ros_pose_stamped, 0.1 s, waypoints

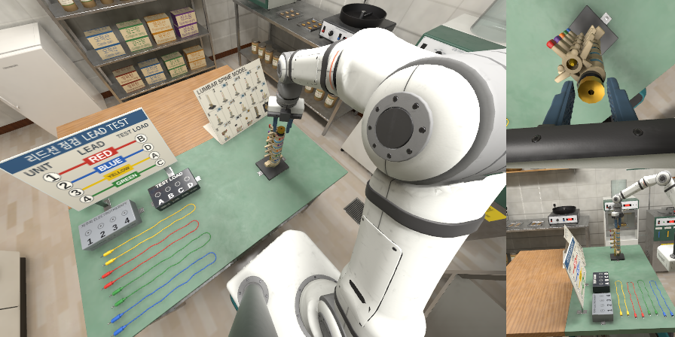R 323 491 286, 1 0 -100, 71 -71 1, 37. Base. Head 52 60. Camera -35 203 754, 31 40 -86, 79 -61 0
pose: {position: {x: 0.3227, y: 0.4911, z: 0.2863}, orientation: {x: 0.924, y: 0.382, z: 0.002, w: 0.002}}
gripper: {position: 0.0372}
base: {forward: 0.0000, left: 0.0000, turn_left: 0.000}
head: {pan: 0.909, tilt: 1.040}

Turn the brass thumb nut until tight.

pose: {position: {x: 0.3223, y: 0.4907, z: 0.2857}, orientation: {x: 0.925, y: 0.381, z: 0.002, w: 0.002}}
gripper: {position: 0.0019}
base: {forward: 0.0000, left: 0.0000, turn_left: 0.001}
head: {pan: 0.907, tilt: 1.040}
